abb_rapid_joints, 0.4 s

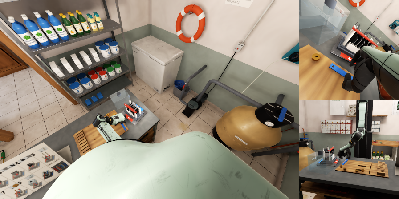R joints -3 10 83 -37 -96 93, 544 -97 44, 0 0 -100, -5 -100 0, 17, tips 22 31 129, 23 82 131, 8 53 89, -13 48 80. Torso joints 831. Base. Camera 83 -48 940, 43 -39 -82, -67 -74 0
MoveAbsJ [-3.4,10.3,82.8,-37.1,-96.4,92.9], vmax, fine, tool0;
g_MoveTo 17.2;
Set_thumb [22.3,30.8,128.7];
Set_index [22.8,81.8,130.6];
Set_middle [7.7,52.5,89.3];
Set_ring [-13.3,48.5,79.8];
Set_torso [830.5];
Set_base [0.0,0.0,0.0];

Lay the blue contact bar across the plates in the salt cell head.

MoveAbsJ [-3.5,10.8,77.4,-36.8,-92.5,96.1], vmax, fine, tool0;
g_MoveTo 17.4;
Set_thumb [22.3,30.4,128.7];
Set_index [23.3,81.2,130.6];
Set_middle [7.8,52.1,88.8];
Set_ring [-13.3,48.6,79.8];
